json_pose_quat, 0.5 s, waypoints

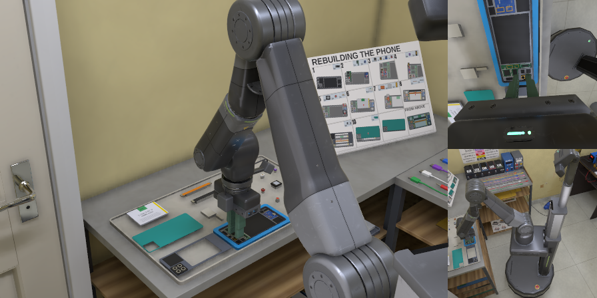R 494 40 33, 0 0 -100, -93 -37 0, 14. Base. Camera -556 429 866, 83 -28 -48, -32 -95 1
{"arm": {"position": [0.494, 0.040, 0.033], "rotation": [0.000, -0.829, 0.560, -0.002], "gripper": 0.014}, "base": [0.000, 0.000, 0.000]}

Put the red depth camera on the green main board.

{"arm": {"position": [0.638, -0.079, 0.041], "rotation": [0.000, -0.829, 0.560, 0.001], "gripper": 0.019}}
